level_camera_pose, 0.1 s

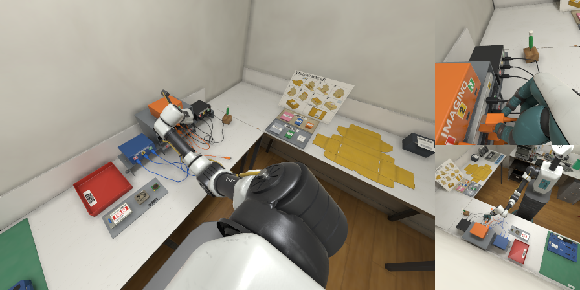R -207 505 649, -50 74 45, 76 13 63, 5, tips 16 32 124, 16 59 125, 7 45 63, -10 42 56, -22 42 51. Base. Head -50 48. Camera 748, 0 75 67, 100 0 0
R448626412450574545576513563005t500500500i500500500m500500500r500500500l500500500 B500500500 E500500

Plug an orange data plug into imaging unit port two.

R446627414453574548580513558000t501517494i503483493l501500500 E501500
